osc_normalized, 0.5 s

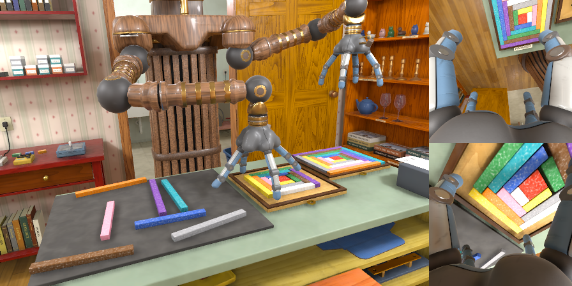R 662 51 38, 0 0 -100, 100 4 0, 195, tips 0 -108 179, 145 0 158, 0 108 179, -142 0 161. L 465 553 297, 0 0 -100, 57 -82 0, 195, tips 0 110 179, 110 0 179, 0 -110 179, -110 0 179. Camera 1461 -349 418, -91 30 -27, 32 95 -4

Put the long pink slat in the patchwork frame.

[0.014, -0.227, 0.195, -0.002, -0.003, -0.014, -1.00, 0.000, 0.000, 0.000, 0.000, 0.000, 0.000, 0.000, 0.000, 0.000, 0.000, 0.000, 0.000, 0.000, 0.000, 0.000, 0.000, 0.000, 0.000, -1.00, 0.000, 0.000, 0.000, 0.000, 0.000, 0.000, 0.000, 0.000, 0.000, 0.000, 0.000, 0.000]
